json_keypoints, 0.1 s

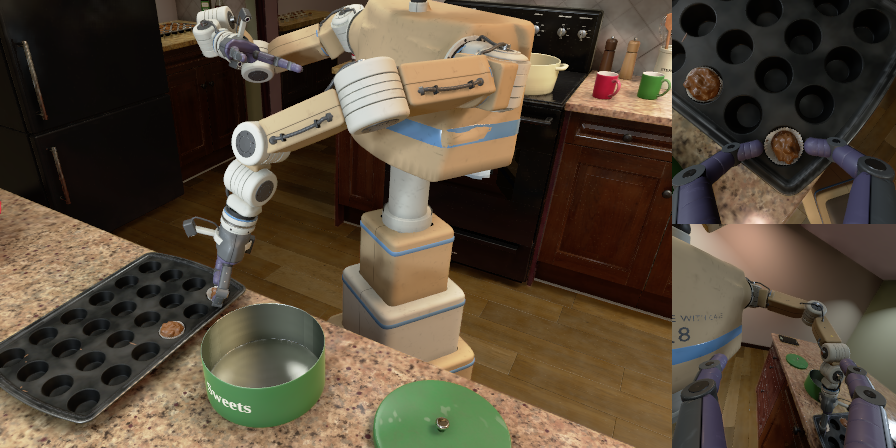R 320 -81 361, -29 95 -7, 91 30 30, 126, tips 0 -74 146, 0 74 147. L 538 196 21, 33 -9 -94, -27 -96 0, 41, tips 0 29 130, 0 -29 130. Camera 670 1000 616, -37 -79 -49, -91 42 0
{"right": {"points": [355.2, -195.5, 369.2, 253.7, -103.2, 339.3, 386.1, -59.1, 382.5], "thumb": [0.0, -74.4, 146.1], "index": [0.0, 73.6, 146.7]}, "left": {"points": [498.6, 206.2, 134.0, 529.9, 166.3, 21.1, 546.2, 225.1, 21.3], "thumb": [0.0, 28.9, 129.7], "index": [0.0, -28.7, 130.0]}}

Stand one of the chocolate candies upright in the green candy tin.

{"right": {"points": [355.5, -195.3, 369.4, 253.9, -103.0, 339.4, 386.3, -58.8, 382.5]}, "left": {"points": [498.2, 206.3, 132.6, 530.6, 171.0, 19.6, 544.3, 220.5, 19.7], "thumb": [0.0, 22.9, 130.7], "index": [0.0, -24.7, 131.1]}}
